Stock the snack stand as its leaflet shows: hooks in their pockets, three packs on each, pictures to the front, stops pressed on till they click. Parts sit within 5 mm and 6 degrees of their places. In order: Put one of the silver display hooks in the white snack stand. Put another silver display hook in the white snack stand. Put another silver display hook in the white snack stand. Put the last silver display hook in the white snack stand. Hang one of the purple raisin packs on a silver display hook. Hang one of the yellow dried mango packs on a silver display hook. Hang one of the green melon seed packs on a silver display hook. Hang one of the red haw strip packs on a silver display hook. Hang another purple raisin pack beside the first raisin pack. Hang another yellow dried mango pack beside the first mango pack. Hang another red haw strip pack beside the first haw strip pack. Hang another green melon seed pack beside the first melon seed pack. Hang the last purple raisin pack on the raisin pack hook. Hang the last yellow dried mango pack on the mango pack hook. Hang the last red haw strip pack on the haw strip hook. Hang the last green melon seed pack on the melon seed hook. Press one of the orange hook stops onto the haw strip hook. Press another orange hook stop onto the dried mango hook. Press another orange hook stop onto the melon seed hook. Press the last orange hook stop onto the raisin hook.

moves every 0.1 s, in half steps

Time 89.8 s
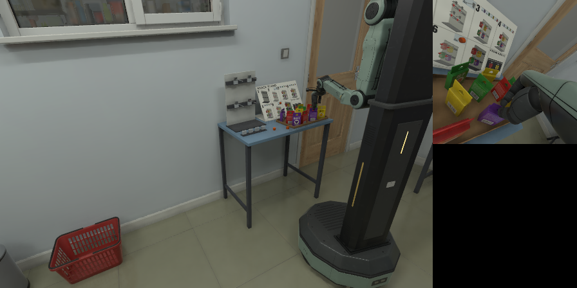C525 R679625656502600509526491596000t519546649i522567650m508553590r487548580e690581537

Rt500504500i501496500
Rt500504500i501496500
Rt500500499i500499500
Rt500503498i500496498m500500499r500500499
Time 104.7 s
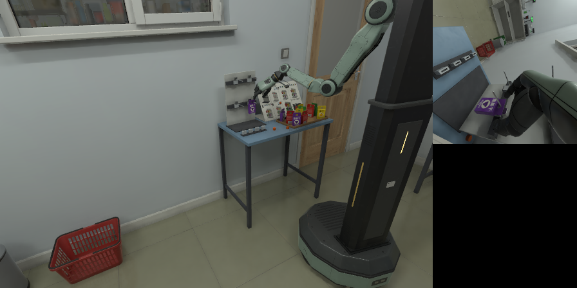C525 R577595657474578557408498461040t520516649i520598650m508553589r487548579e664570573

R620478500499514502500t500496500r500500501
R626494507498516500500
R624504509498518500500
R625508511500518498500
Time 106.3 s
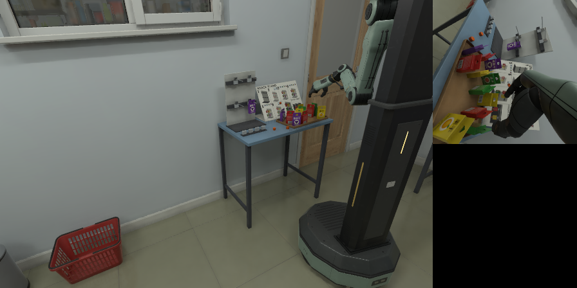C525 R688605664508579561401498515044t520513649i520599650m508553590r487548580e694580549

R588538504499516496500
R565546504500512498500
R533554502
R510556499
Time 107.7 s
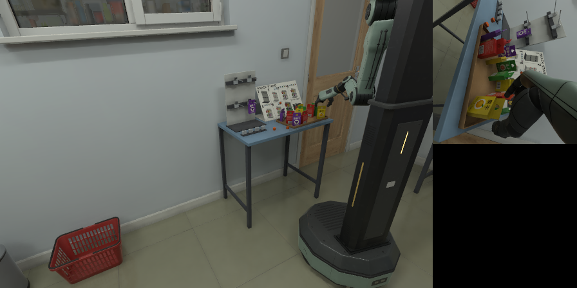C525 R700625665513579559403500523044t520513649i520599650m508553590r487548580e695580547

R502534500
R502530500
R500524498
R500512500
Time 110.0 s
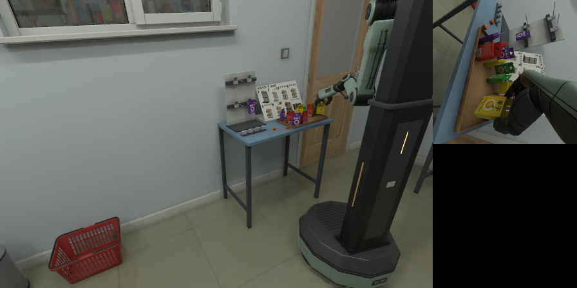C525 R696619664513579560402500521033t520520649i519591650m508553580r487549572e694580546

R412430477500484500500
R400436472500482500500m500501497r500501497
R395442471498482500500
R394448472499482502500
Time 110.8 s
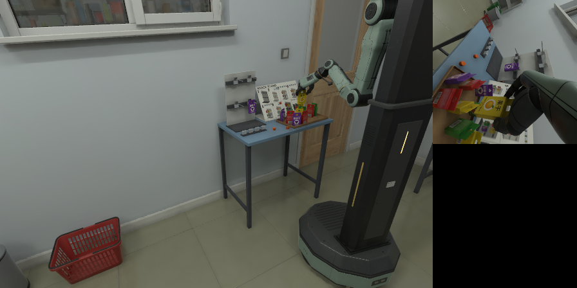C525 R650594652498579561400501495034t520520649i519591650m508554576r487551568e690581545

R389454471499480502500
R389454471499482502500
R389454471500482502500
R389456471500480502500
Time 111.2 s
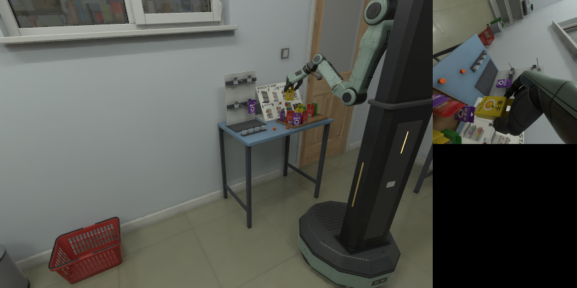C525 R625584645490579560402501482034t520520649i519591650m508554576r487551568e685580551

R389456471499480502500
R388456473499482502500
R388456475500482502500
R391456479500484502500
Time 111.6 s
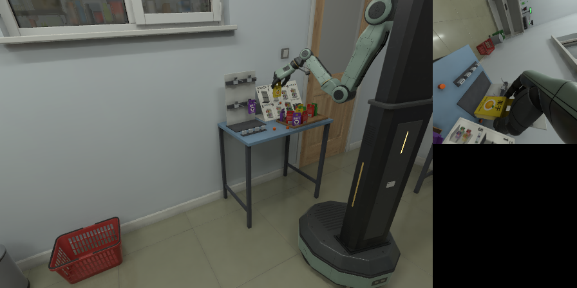C525 R600574639482579558405501469034t520520649i519591650m508554576r487551568e675577560

R397458483499484502500
R407464491499486502500
R420470504500488502500
R439478520500492502500
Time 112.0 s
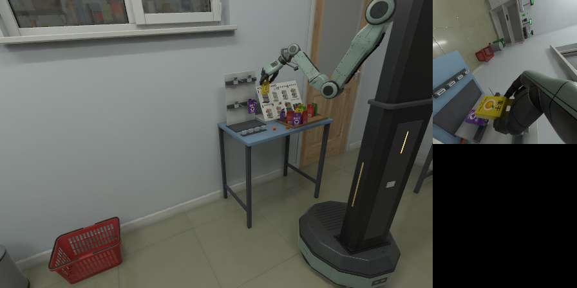C525 R579566636476579556408501460034t520520649i519591650m508554576r487551568e662571569

R458486529500496502500
R473494532
R485498529
R494498518
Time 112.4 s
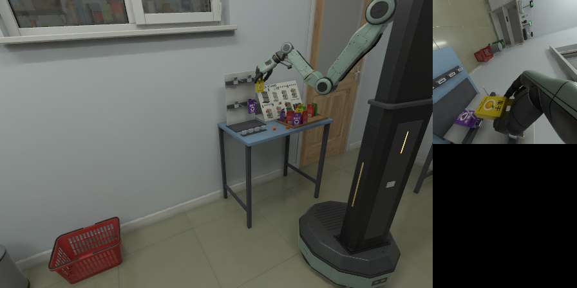C525 R572564643475579556409501458034t520520649i519591650m508554576r487551568e657567575

hold
hold
hold
hold
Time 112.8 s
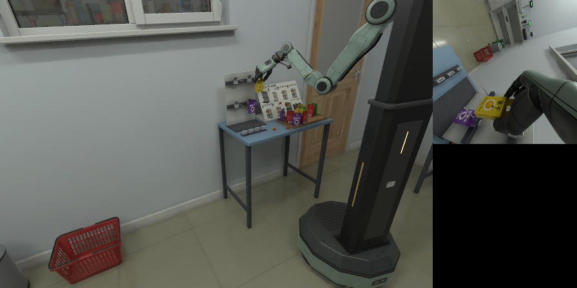C525 R572564643474579556409500458034t520520649i519591650m508554576r487551568e657567575

R495500512
R488500524
R487498528
R487498528
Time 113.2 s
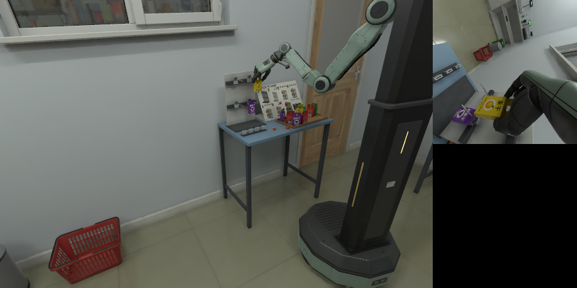C525 R570564648475579556409500458034t520520649i519591650m508554576r487551568e655565578

R487498530500500502500
R486498535
R483498539
R480498542
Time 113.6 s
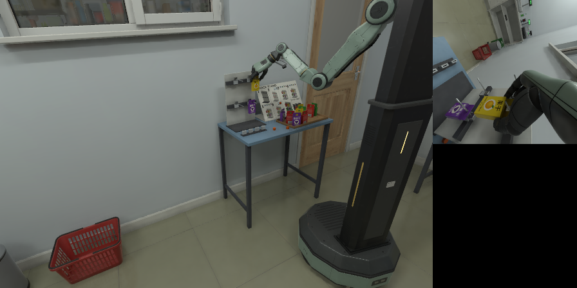C525 R566564655474579556409500458034t520520649i519591650m508554576r487551568e653561583

R480500542
R483500537
R489502528
R494506516
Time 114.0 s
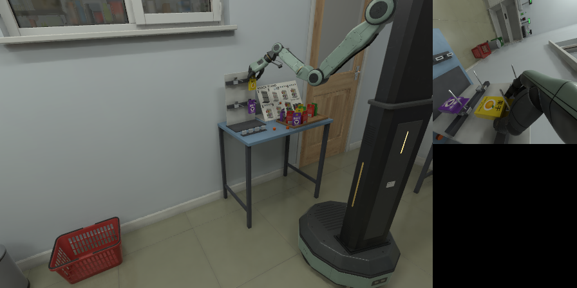C525 R562565664474579556409500458034t520520649i519591650m508554576r487551568e650556588

R498504507
hold
R500500500
hold
Rt500508499i501492499
Rt500503500i500497500
Rt500499500i500501500
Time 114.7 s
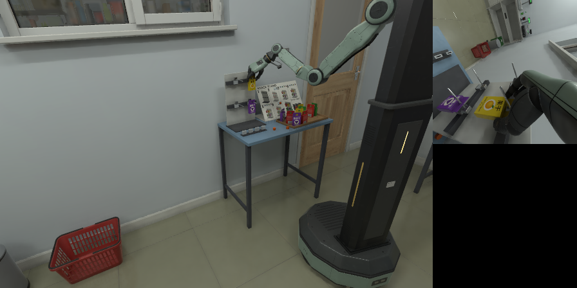C525 R562565665474579556409500458035t519519649i519592650m508554576r487551568e649555589

R501498498
Rt500499500i500501500
Rt500499500i500501500
Rt500497500i500503500
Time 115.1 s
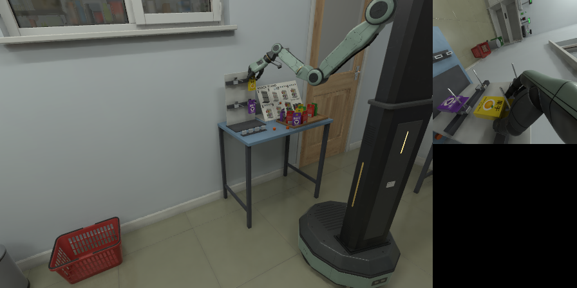C525 R562565665474579556409500458038t519517649i519594650m508554576r487551568e650556588

Rt500493500i500507500m500499504r500499503
Rt500491500i500509500m500498508r500498507
Rt500492500i500509500m500498509r500497508
Rm500499509r500498508
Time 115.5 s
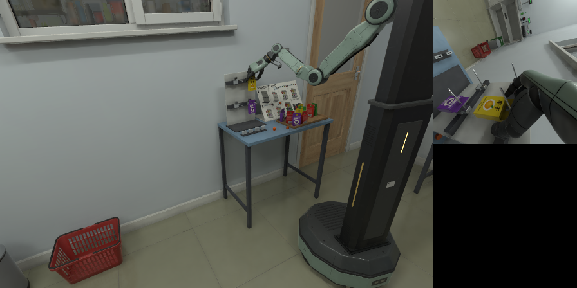C525 R562565665474579556409500458050t519509649i519604651m508552584r487549575e650556588

R501496498t500504500i500499500m500500507r500499506
R507480486t500509500i500494500
R514462476t500513500i500491500
R524448471496502501500t500512500i500491500
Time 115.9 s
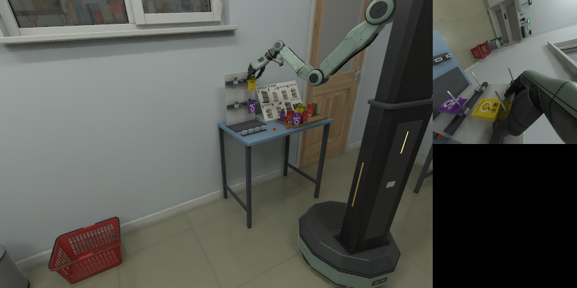C525 R564559661474579556409499458038t519518649i519598651m508552590r487548580e650556588

R539444475492508502500t500510500i500490500
R569458495485520504500t500509500i500490500
R594484513477530506500t500509500i501489500
R604518525473534507500t500509500i501489500
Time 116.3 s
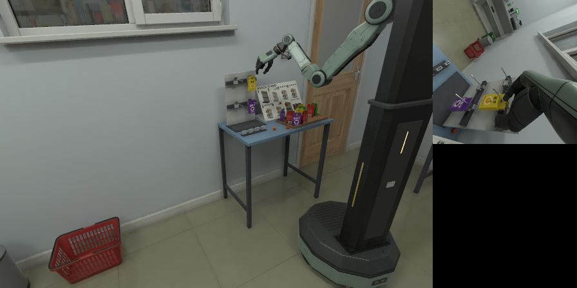C525 R581553660479585549404491475021t519529649i520585651m508552590r487548580e655558588

R605546531472534505500t500510500i501489500
R601560532474534503500t500503500
R594566529474534503500t500504500i500494500
R592570528474534505500t500500499i500496499
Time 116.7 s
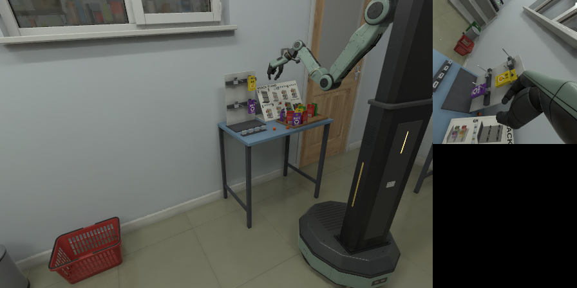C525 R603567666487593535401485503009t519535649i521576651m508552590r487548580e668564586

R592572528476534504500t500506498i501493498m500500498r500500498
R592572528478534502500t500501500i500499500m499500500r500501500
R590574528478534502500i500499500
R588576527478532502500t500502500i500497499m500500499r500500499
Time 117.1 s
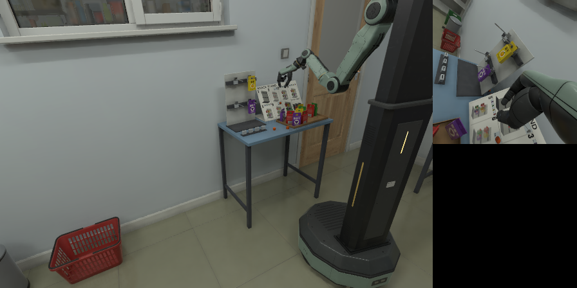C525 R624584672491598520406485531006t519537649i521573650m507552589r487549579e677569582

R585578526478532502500t501508498i501492497m501500496r500500496
R578576523480530501500t500501500i500502500m501500500r500499501
R569574517484526500500m500500502r500500502
R551570514488520501500i499506502
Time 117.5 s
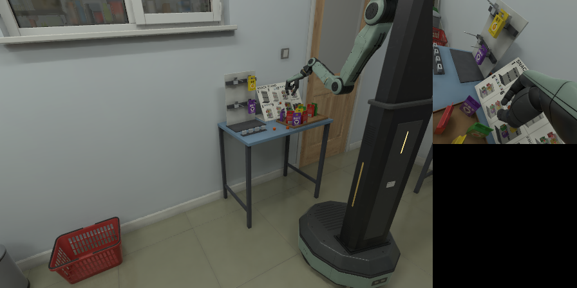C525 R640601676492600506415490552004t519540648i521572649m508552589r487548579e684571579

R534564510492514500500
R516558504
R504552501
R500542498
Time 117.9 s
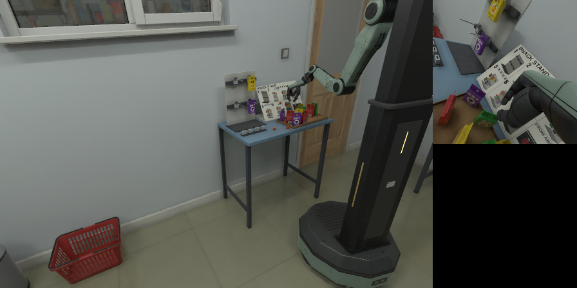C525 R644613677493600503418492556005t519539648i521574650m508552590r487549580e686571578

R500530498
R500514500
hold
hold
hold
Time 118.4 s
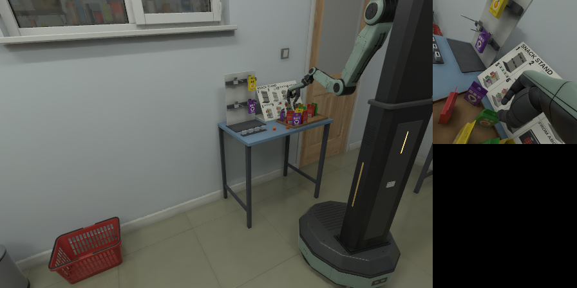C525 R644616677493600504418492556005t519539648i521574650m508552590r487549580e686572577

R500520500500502500500
R500538500500504502500
R500538498500504502500
R500528500
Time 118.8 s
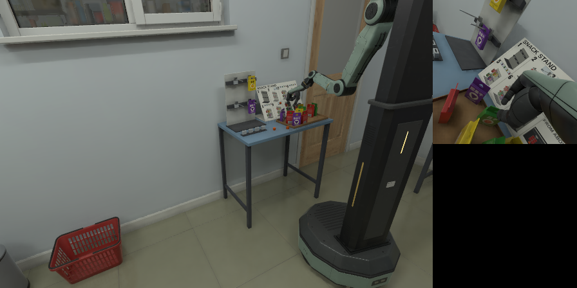C525 R643622677492600504419491558005t519539648i521574650m508552590r487549580e686572576

R500516500
hold
hold
hold
R500502498t500503500i500497500
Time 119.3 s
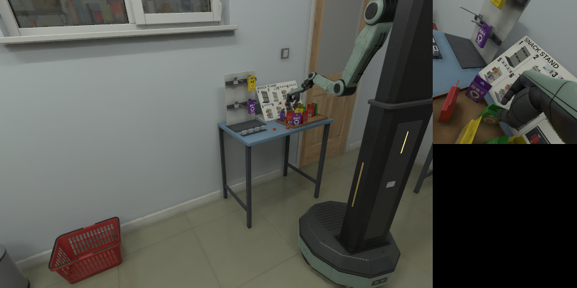C525 R643624677492600504419491558005t519539648i521574650m508552590r487549580e686572575

R500502498500500498500t500505500i500495500
R500502500
Rt500504500i501495500
Rt500504500i501495500
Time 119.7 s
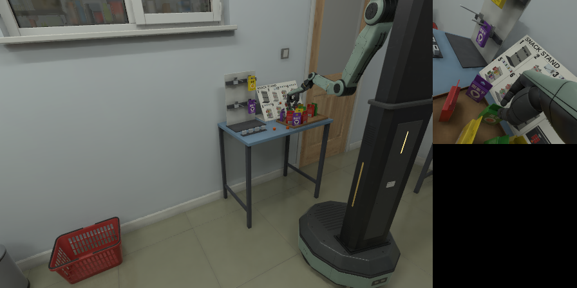C525 R643625677493600504419492558000t519544649i522569650m508552590r487549580e686572576

Rt500504500i501495500
Rt500504500i500495500
Rt500504500
Rt500503499i500496499m500500499
